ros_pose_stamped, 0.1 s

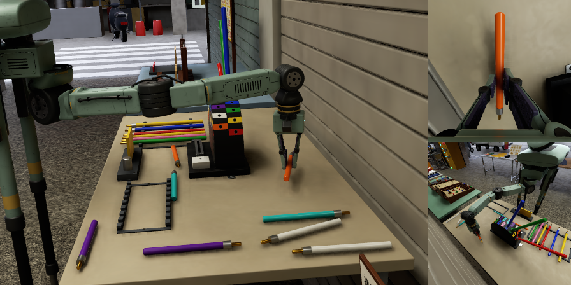R 902 -147 853, 1 0 -100, -95 31 -1, 15. Base. Camera 587 -1487 1351, 7 95 -30, 100 -9 -4
pose: {position: {x: 0.9017, y: -0.1467, z: 0.8530}, orientation: {x: -0.589, y: 0.808, z: -0.003, w: 0.004}}
gripper: {position: 0.0145}
base: {forward: 0.0000, left: 0.0000, turn_left: 0.000}

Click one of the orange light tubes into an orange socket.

pose: {position: {x: 0.8801, y: -0.1470, z: 0.9150}, orientation: {x: -0.637, y: 0.770, z: 0.002, w: 0.039}}
gripper: {position: 0.0000}
base: {forward: 0.0000, left: -0.0001, turn_left: 0.000}
